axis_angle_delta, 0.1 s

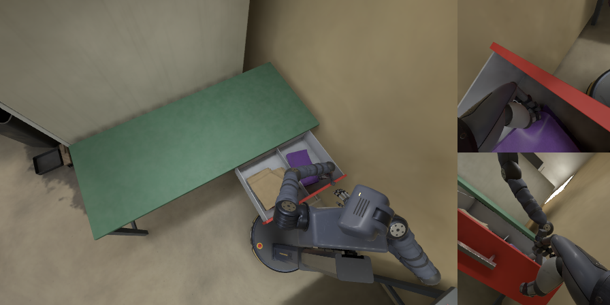R 257 -219 814, 55 37 -75, 61 42 67, 75, tips 15 2 124, 21 91 125, 4 92 125, -13 92 122, -27 90 109. L 420 -171 698, -7 35 -94, -20 91 35, 0, tips 15 -38 125, 21 -52 126, 4 -52 126, -12 -47 122, -28 -49 109. Base. Camera -49 484 2183, 38 2 -92, 8 -100 1

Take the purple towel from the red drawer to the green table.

right gripper: 7.5; thumb: 0.0 0.0 0.0; index: 0.0 0.1 0.0; middle: 0.0 0.0 0.0; ring: 0.0 0.0 0.0; little: -0.1 0.4 -0.2
left position: 0.0 0.1 0.2; rotation: -0.55 -0.43 0.71 0.4; thumb: 0.2 -2.7 -1.1; index: -0.1 1.5 -0.6; middle: 0.0 0.8 -0.4; ring: 0.0 -0.1 0.0; little: 0.0 0.0 0.0
base: 0.0 0.0 0.0
